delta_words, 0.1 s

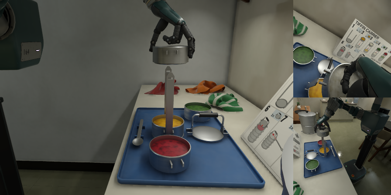R 70 34 603, -13 99 5, 96 14 -25, 64, tips 9 -6 123, 19 31 85, 3 115 124, -14 113 119, -18 33 81. Camera 325, 0 30 95, 100 1 0

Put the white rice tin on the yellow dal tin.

R left 1 down 1 tipaway 0 close 15t497529501i500500500m500485503r502485504l501500501
